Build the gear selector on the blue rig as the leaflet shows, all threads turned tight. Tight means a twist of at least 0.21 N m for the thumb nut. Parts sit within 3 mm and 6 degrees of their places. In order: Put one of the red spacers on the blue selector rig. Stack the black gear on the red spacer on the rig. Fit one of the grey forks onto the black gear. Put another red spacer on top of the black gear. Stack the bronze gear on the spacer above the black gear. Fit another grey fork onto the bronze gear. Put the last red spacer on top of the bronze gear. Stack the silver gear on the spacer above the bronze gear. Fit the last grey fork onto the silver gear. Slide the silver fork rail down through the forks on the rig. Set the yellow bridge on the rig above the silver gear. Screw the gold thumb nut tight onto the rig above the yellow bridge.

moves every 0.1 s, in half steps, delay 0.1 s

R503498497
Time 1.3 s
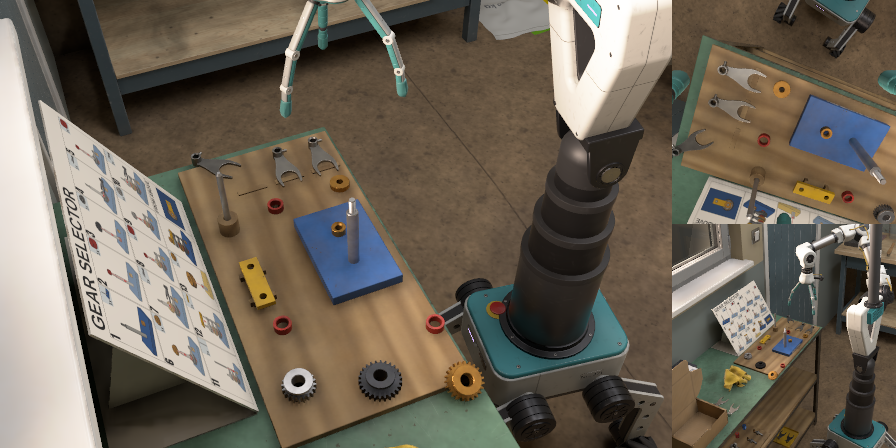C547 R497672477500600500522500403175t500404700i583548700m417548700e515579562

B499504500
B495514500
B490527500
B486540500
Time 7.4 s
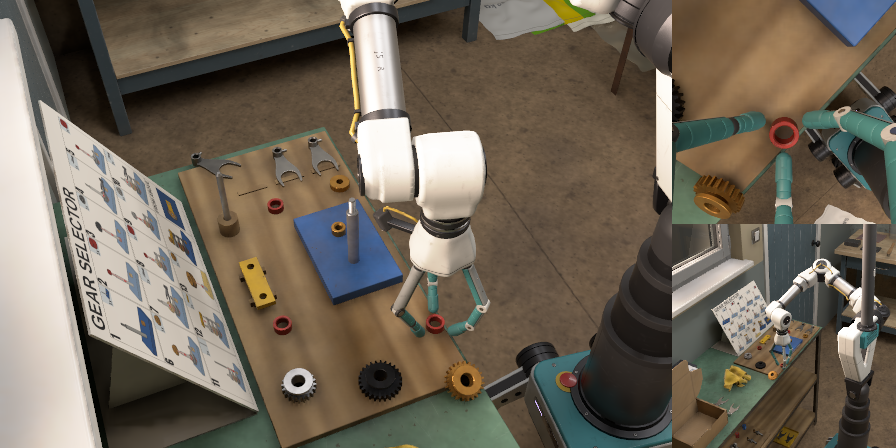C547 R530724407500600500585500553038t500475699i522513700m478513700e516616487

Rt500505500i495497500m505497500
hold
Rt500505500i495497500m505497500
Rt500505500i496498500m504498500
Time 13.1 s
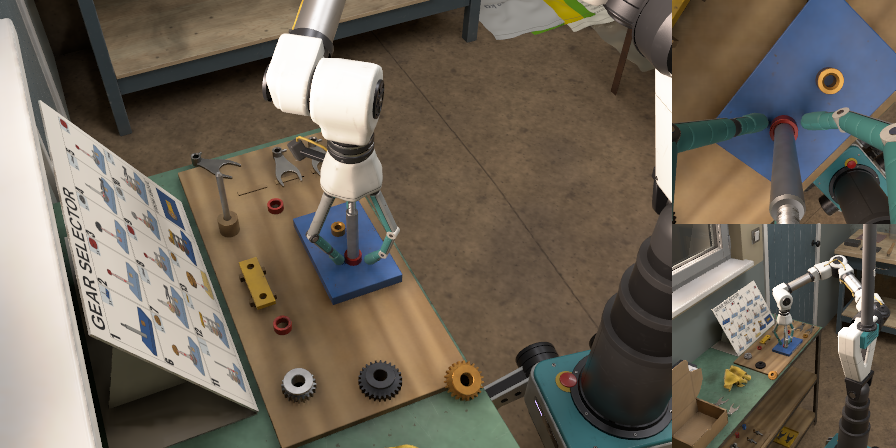C547 R502717434500600502585499553035t500477699i520512699m479512699e519617516

R504372499m501500500e524446514
R503358497e527440511
R505362496e528442508
R504378492
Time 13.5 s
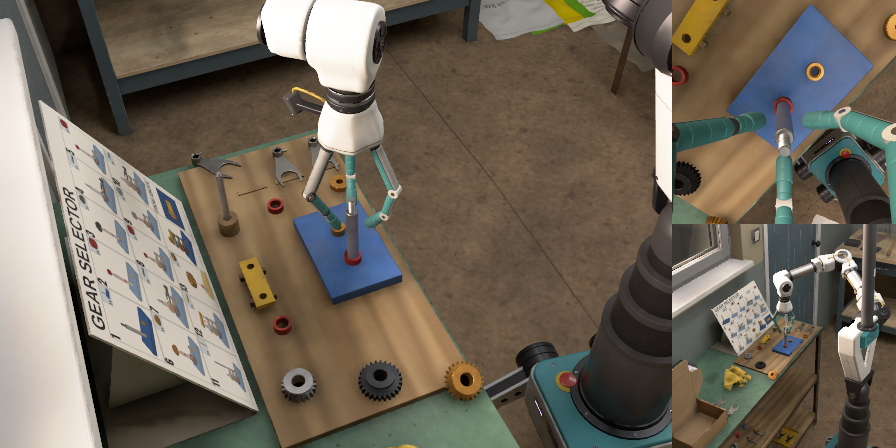C547 R502694434499600502585500553038t500475699i522513699m478513699e523609518

R508410478t500494500i505503500m495503500
R510450456t500488500i510506500m490505500
R516494428500500500500t500486500i513507500m488507500
R518530402
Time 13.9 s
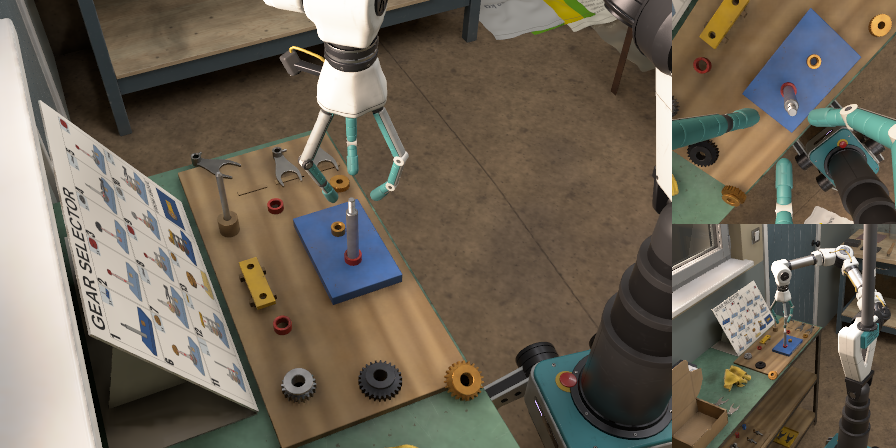C547 R503680431499600502585499553049t500469699i526516699m473516699e525602515

R522556386
R526572380e476524393
R524582382497500500500
R521590387
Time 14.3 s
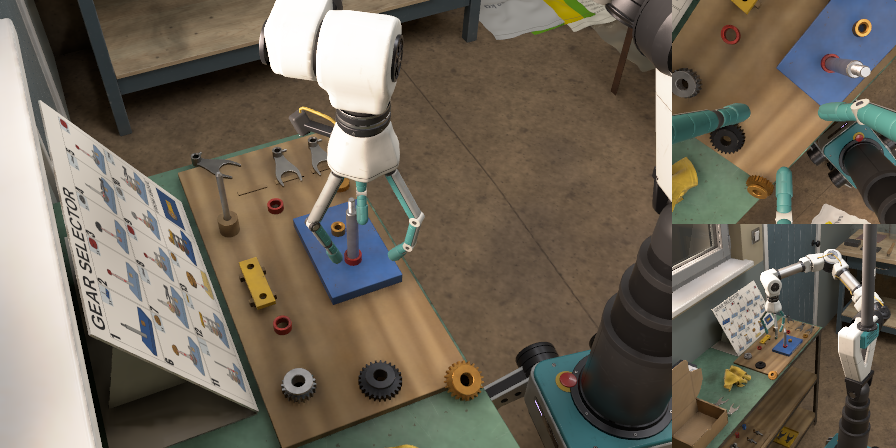C547 R506690410500600502585499553068t500460699i535520699m465520699e521604498

R519594394
R517596401
R515584415
R513566435
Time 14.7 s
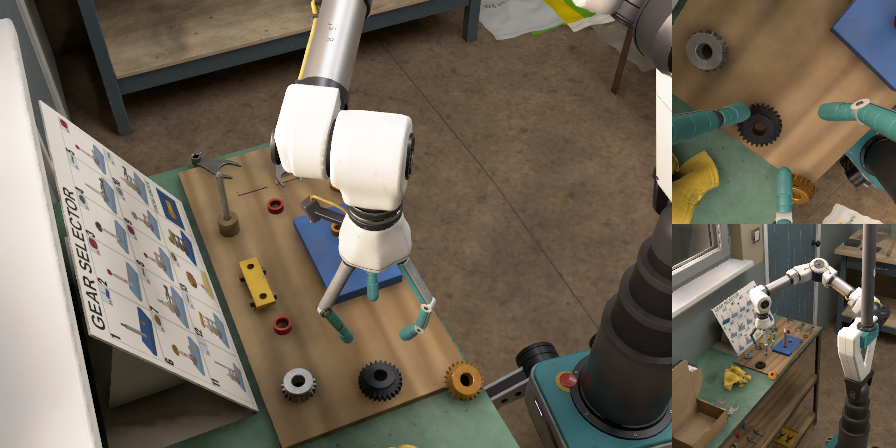C547 R509707392500600502585499553068t500460699i535520699m465520699e518612479

R508542457497500503500
hold
hold
hold
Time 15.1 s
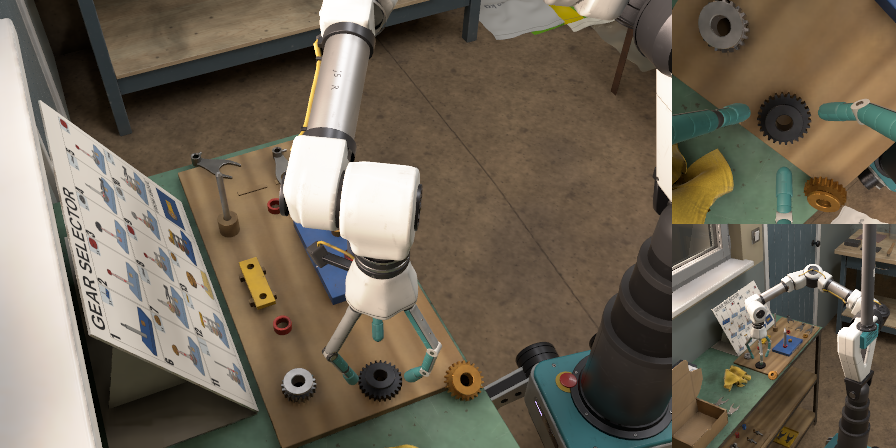C547 R510714385499600501585500553068t500460699i535520699m465520699e518618470

hold
R502512499
R503526500
R503538500
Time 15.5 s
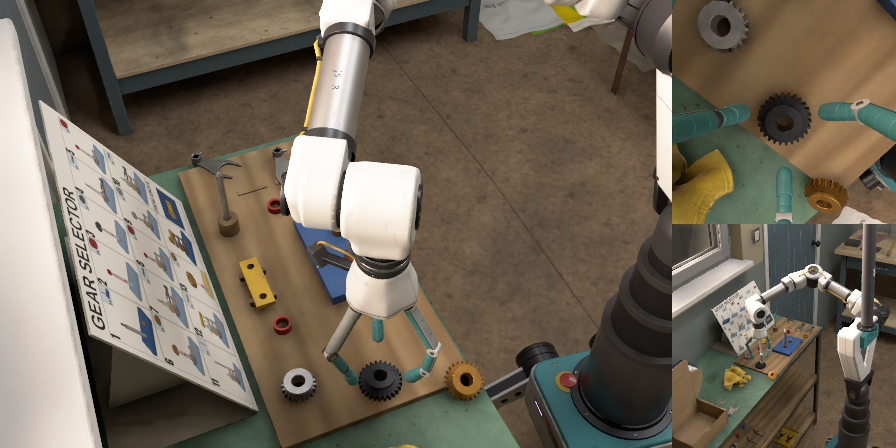C547 R510715385499600500585500553068t500460699i535520699m465520699e518618470

R502540499
R503536497
R503530497
R503516497500500500500
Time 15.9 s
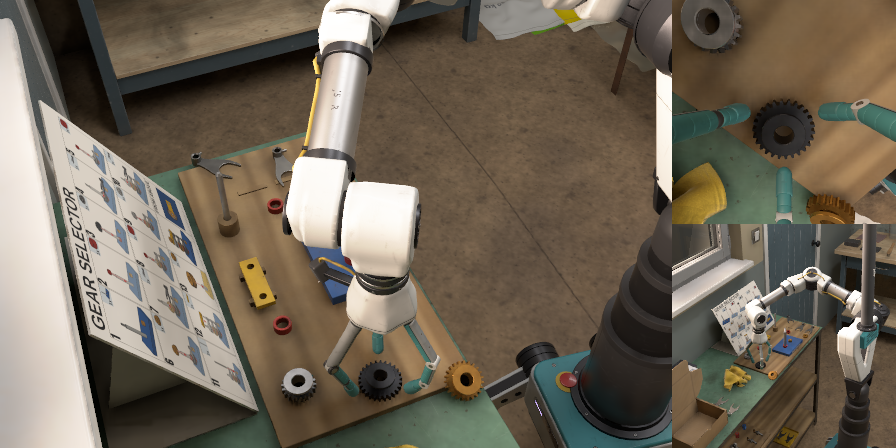C547 R510722385499600500585500553068t500460699i535520699m465520699e517622469

R503506500
R503500500
Rt500503500i498499500m502499500
Rt500508500i493496500m507496500
Rt500501500i499499500m501499500
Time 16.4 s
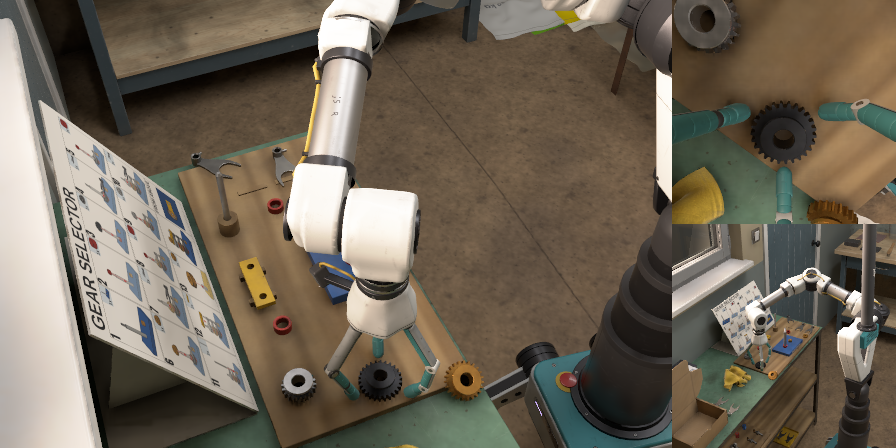C547 R510724385500600500585500553067t500460699i535520699m465520699e517623469

Rt500505499i493496499m507496499
Rt500502500i498499500m501499500
Rt500505500i496498500m504498500
Rt500501500i499499500m501499500
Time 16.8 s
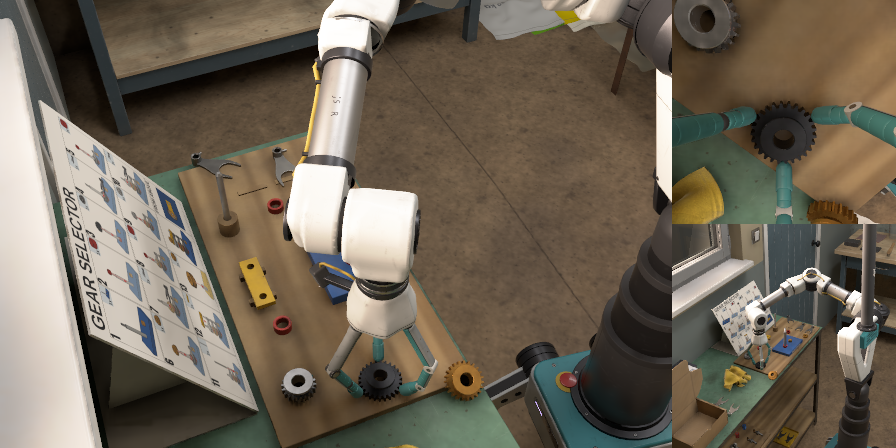C547 R510724385500600500585500553055t500466699i529517699m471517699e517623469

Rt500506498i491495498m509495498
Rt500512497i484491496m516491496
Rt500515497i481489495m519489495
Rt500514497
hold
Ri482489495
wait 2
R502484499
R503466500
R503438503e505466512
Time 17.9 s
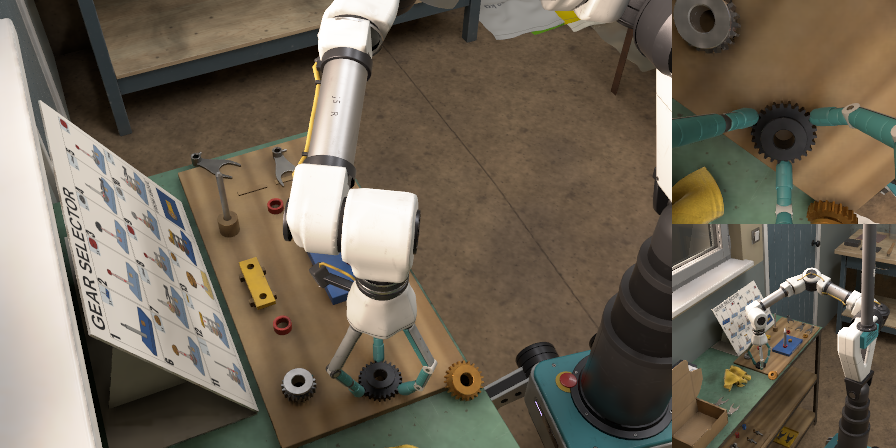C547 R510724385500600500585500553051t500468699i527516699m473516699e517623469

R502420512e506458523
R498404535e505450547
R496400561e506444570
R495398585
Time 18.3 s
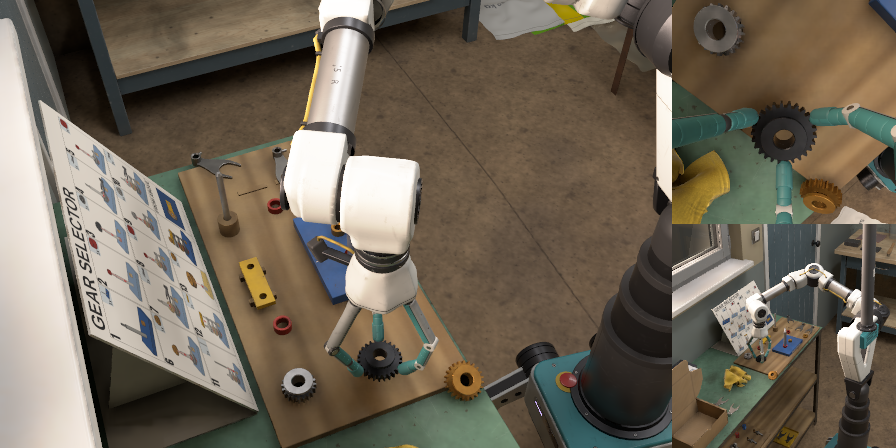C547 R509712387499600500585501553051t500468699i527516699m473516699e518616473

R492400597
R491406606
R489414610
R487426614
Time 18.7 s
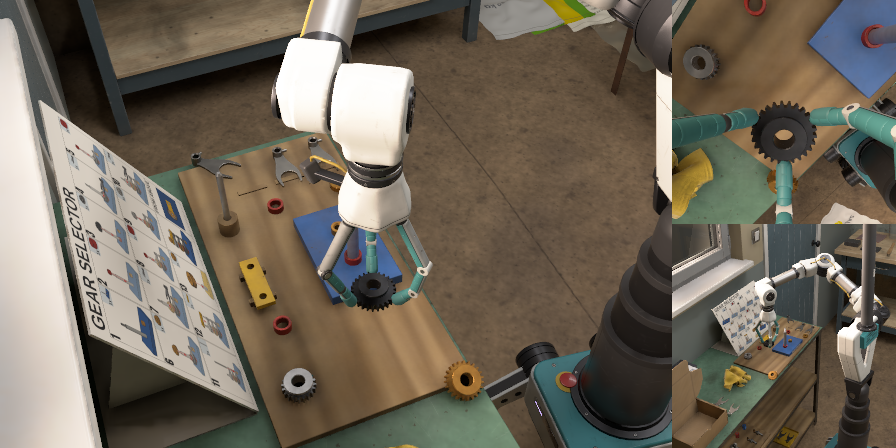C547 R508695403499600500585501553051t500468699i527516699m473516699e520606491

R489438610
R491454590e521486586
R495468566
R498482535i482488495
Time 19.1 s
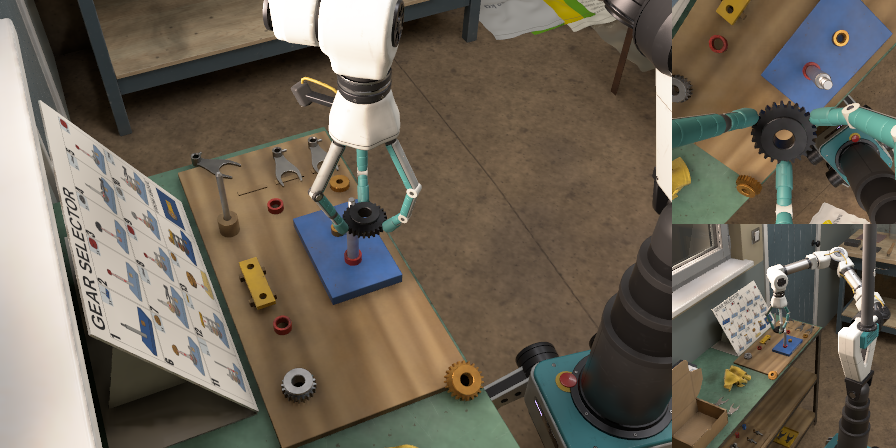C547 R506685421499600499585501553051t500468699i527516699m473516699e523603510

R500492516
R501496502
hold
hold
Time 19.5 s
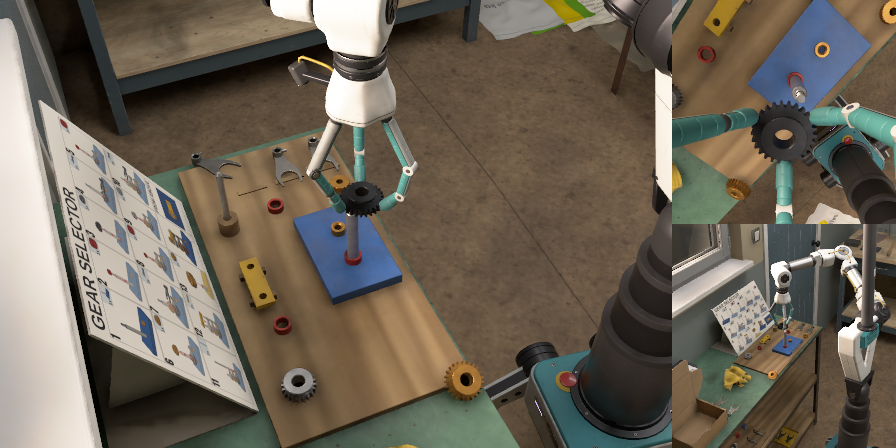C547 R505682428500600500585500553051t500468699i528516699m473516699e525602514

R498498510
R492500522
R487504531
R487510531
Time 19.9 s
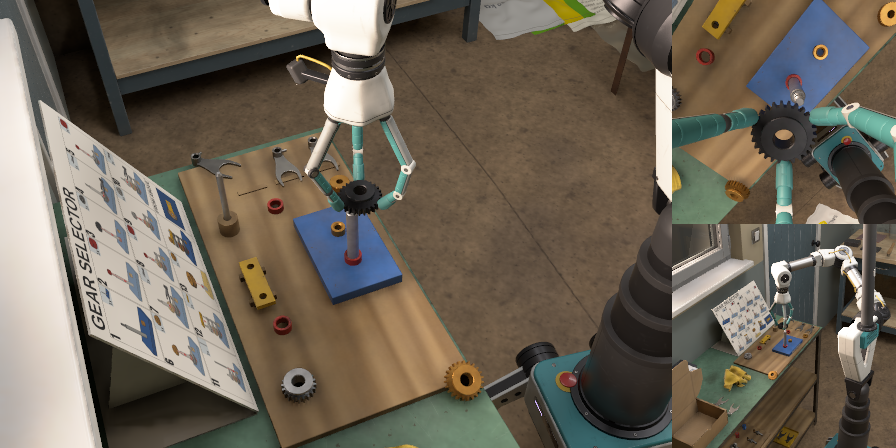C547 R504682429500600500585500553051t500468699i528516699m473516699e525602515

R491518523
R494528515
R499538506
R501546502
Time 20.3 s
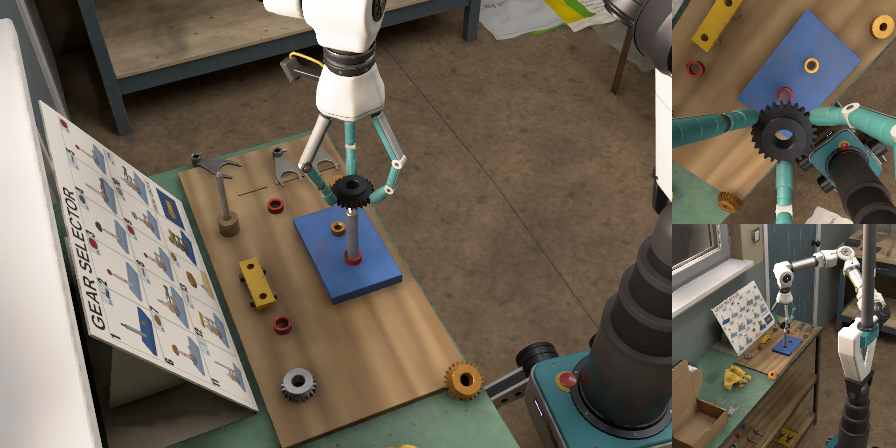C547 R502685434500600500585500553051t500468699i528516699m473516699e525604519

R502550499
R503554497
R504568499e486530496
R503582497e485532494
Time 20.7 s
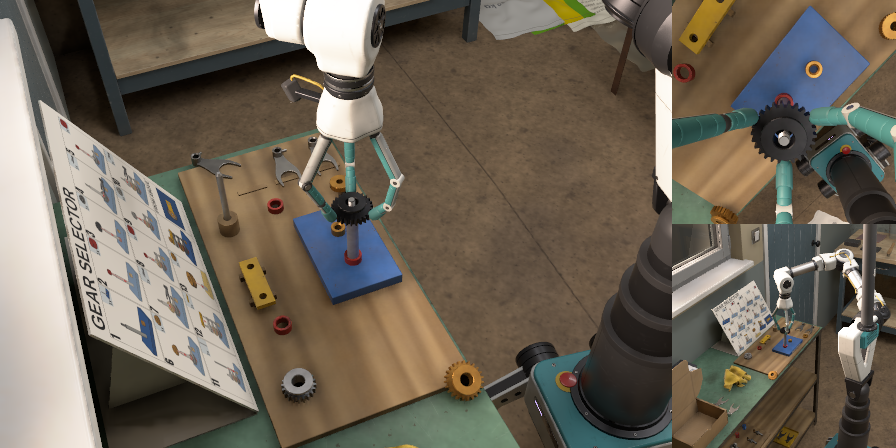C547 R502694434500600500585500553051t500468699i528516699m473516699e523609519

R502590499
R502586499
R503566500
R504544499500500500500
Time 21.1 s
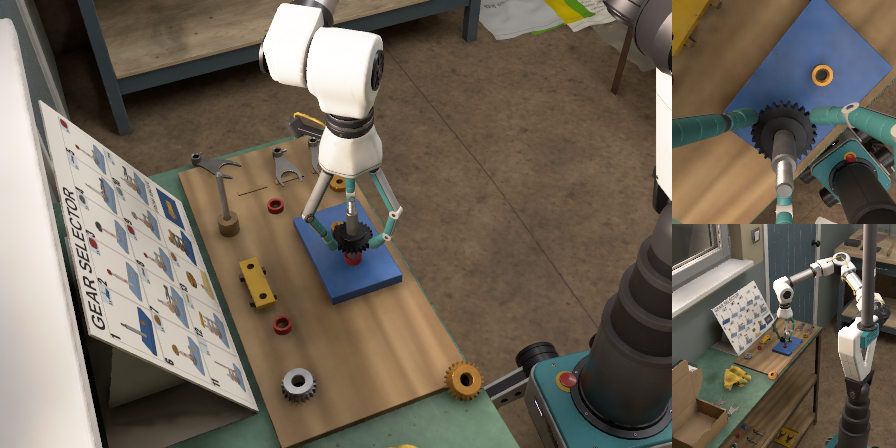C547 R502710434500600500585500553051t500468699i528516699m473516699e520614518

R504522499
hold
hold
hold
